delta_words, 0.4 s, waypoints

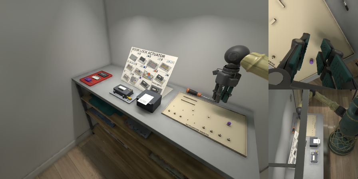R 477 383 491, 3 99 -10, 100 -4 -6, 26. Base. Camera 490, 0 55 83, 100 0 0

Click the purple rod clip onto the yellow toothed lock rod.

R left 1 up 1 near 39 tipaway 3 ccw 41 tipleft 8 B500500500
